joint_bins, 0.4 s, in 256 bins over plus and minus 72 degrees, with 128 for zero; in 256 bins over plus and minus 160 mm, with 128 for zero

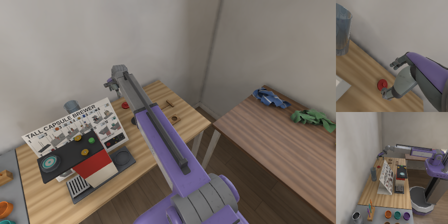R joints 4 89 214 11 -54 -17, 850 -14 209, 0 1 -100, 99 17 0, 66, tips 15 7 122, 24 88 123, 7 88 123, -9 32 78, -18 32 70. Torso joints 717. Base. Camera 22 128 894, 55 -36 -75, -55 -84 0

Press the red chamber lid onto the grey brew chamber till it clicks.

131 117 161 123 140 137 182 128 128 128 128 128 128 128 128 128 128 128 128 128 128 128 128 128 128 128
